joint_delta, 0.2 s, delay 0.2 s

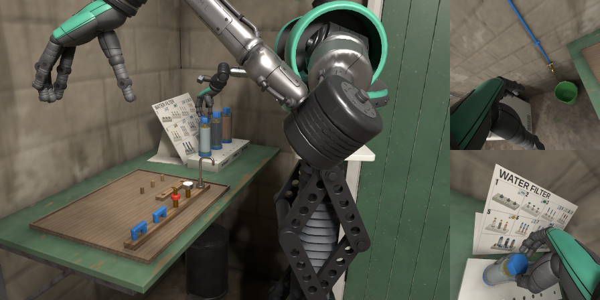R joints -37 64 35 111 39 -69 55, 376 -556 226, 1 -1 -100, 70 -71 1, 36, tips 10 21 124, 25 73 125, 6 71 125, -11 43 56, -22 42 51. L joints 21 70 16 112 72 -96 15, 418 426 462, 0 0 -100, -100 0 0, 96, tips 15 12 123, 21 -106 124, 4 -106 125, -13 -107 122, -28 -104 102. Torso joints 433. Base. Camera 174 944 542, 7 -95 -30, -100 -8 1

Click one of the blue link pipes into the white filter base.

R503502513504510484492506t505497500i499503500m500505500r500498508l500498506 B500500500
